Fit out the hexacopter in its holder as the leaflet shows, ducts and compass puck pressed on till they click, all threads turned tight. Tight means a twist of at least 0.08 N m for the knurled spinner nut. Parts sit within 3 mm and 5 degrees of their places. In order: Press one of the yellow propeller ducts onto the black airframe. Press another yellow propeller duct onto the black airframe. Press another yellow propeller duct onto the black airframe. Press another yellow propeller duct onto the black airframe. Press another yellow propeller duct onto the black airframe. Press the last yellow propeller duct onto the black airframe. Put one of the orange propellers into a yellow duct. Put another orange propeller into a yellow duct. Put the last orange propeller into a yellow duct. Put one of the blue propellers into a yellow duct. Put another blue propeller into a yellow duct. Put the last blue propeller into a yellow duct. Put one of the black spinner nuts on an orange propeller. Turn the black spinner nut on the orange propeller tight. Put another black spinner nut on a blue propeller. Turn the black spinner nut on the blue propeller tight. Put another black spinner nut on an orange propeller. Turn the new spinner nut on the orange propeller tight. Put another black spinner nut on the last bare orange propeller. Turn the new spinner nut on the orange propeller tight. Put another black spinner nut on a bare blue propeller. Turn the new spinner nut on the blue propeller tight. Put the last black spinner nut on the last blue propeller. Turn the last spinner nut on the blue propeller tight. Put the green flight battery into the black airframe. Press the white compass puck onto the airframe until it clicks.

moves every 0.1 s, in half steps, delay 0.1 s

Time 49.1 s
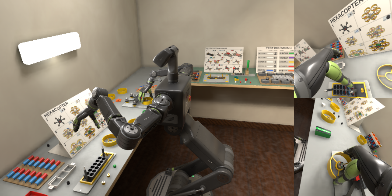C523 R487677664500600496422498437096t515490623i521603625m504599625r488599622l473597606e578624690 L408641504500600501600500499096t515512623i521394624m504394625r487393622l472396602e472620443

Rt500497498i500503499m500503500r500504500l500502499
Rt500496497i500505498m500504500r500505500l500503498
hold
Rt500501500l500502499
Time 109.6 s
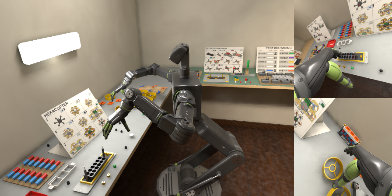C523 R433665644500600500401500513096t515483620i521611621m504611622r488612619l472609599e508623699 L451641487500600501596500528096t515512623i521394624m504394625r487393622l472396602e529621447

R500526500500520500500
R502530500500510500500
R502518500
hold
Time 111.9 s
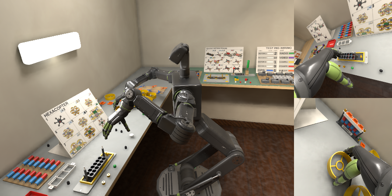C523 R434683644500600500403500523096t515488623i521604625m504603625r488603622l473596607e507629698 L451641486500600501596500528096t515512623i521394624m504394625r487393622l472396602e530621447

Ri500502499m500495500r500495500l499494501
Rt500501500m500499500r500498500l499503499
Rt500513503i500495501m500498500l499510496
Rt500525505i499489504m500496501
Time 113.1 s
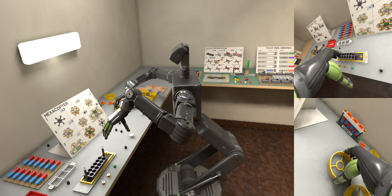C523 R434681644500600500403500523095t515492624i521603625m504600625r488595621l473591608e507629698 L451641487500600501596500528096t515512623i521394624m504394625r487393622l472396602e530621447

R505420515500490500500
R510420532500488500500
R516428554500486498500e546470527
R521448573500484500500e561478532
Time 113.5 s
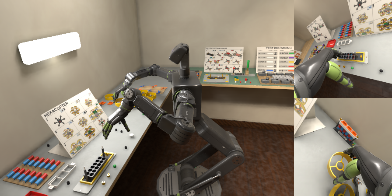C523 R434666648500600500402500517095t515491624i522602625m503599625r488594621l473591608e510623701 L451641486500600501596500528096t515512623i521394624m504394625r487393622l472396602e530621447

R523470584500486500500
R526490590500486500500
R524498590500486500500
R522514579500486500500
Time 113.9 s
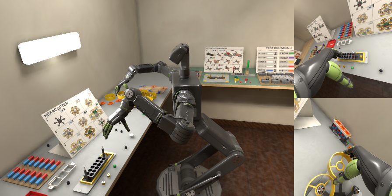C523 R439658665501600500400501506095t515491624i522602625m503599625r488594621l473591608e525621708 L451640487500600501596500528096t515512623i521394624m504394625r487393622l472396602e529621447

R518528564500488500500
R511536539500492500500t500531503i498484503m502486500
R506534513
R502520502
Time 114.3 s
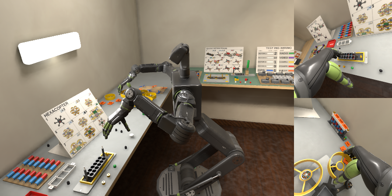C523 R443664679501600500400501497095t515491624i522602625m503599625r488594621l473591608e536623712 L451640487500600501596500528096t515512623i521394624m504394625r487393622l472396602e529621447

R500506500r500499500
hold
hold
hold
hold
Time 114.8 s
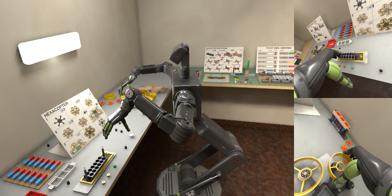C523 R443667680501600500400501497095t514490624i522601626m504598626r487594621l473592608e537624712 L451640487500600501596500528096t515512623i521394624m504394625r487393622l472396602e529621447

R500498498
R499498496t502532504i497486503
hold
hold
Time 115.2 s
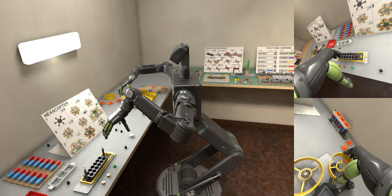C523 R443667679501600500400501497094t514490624i522601626m504598626r487594621l473592608e536624712 L451640487500600501596500528096t515512623i521394624m504394625r487393622l472396602e529621447

hold
R502512500
R502526500
R502526500
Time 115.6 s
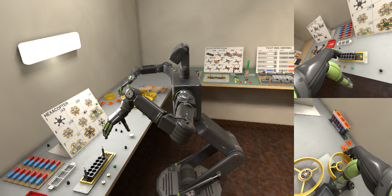C523 R443668679501600500400501497094t515491624i521601626m504599626r487594621l473592608e536624712 L451640487500600501596500528096t515512623i521394624m504394625r487393622l472396602e529621447

R502518500
R502516500
R502518500
hold
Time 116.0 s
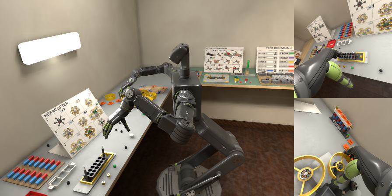C523 R443672680500600500400500497095t514490624i521601626m504599626r487594621l473592608e537625712 L451640487500600501596500528096t515512623i521394624m504394625r487393622l472396602e529621447

R502516500498500498500
hold
hold
R500508498
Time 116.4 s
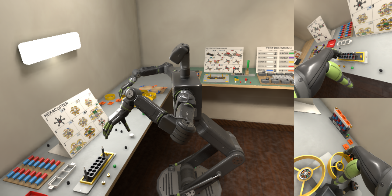C523 R443672680499600499400499497095t514490624i520602626m504599626r487594621l473592608e537625712 L452640487500600501596500528096t515512623i521394624m504394625r487393622l472396602e529621447

R500502498
R500496500t502531504i499487503r501498501
R502490500
Rt501531504r501496501
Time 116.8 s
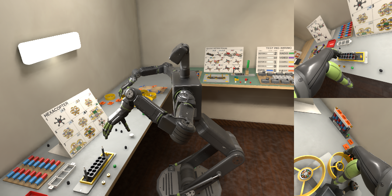C523 R443672679500600499400500497095t515491624i520602626m504599626r487594621l473593608e537625712 L451640487500600501596500528096t515512623i521394624m504394625r487393622l472396602e529621447

R502494500t500531504r500497500
hold
hold
R498494500491500502500
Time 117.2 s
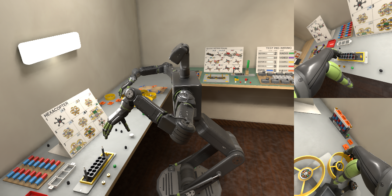C523 R443671680500600499400500497095t516490624i520602626m504599626r488594622l473593608e537625712 L451640487500600501596500528096t515512623i521394624m504394625r487393622l472396602e529621447

R498494502484500507500t499531504
R500502502489500506500
R502510500
R500514500
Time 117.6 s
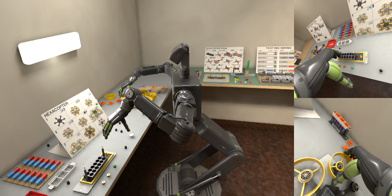C523 R442670679497600492400497497095t515490624i521602626m504599626r487594622l473593608e539625712 L451640487500600501596500528096t515512623i521394624m504394625r487393622l472396602e529621447

R500514500
R502510498
hold
hold
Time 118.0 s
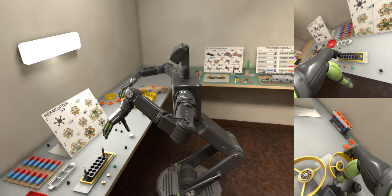C523 R443673679497600492400497497095t515490624i521602626m504599626r487594622l473593608e539626712 L451640487500600501596500528096t515512623i521394624m504394625r487393622l472396602e529621447

R500498500
Rt498531504
R500504500
R500510500
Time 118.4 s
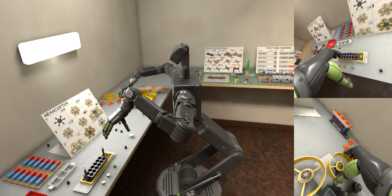C523 R442674679497600492400497497095t514490624i521602626m504599626r487594622l473593608e539626712 L451640487500600501596500528096t515512623i521394624m504394625r487393622l472396602e529621447

R502514500
R502514500
R502514502
R502518502
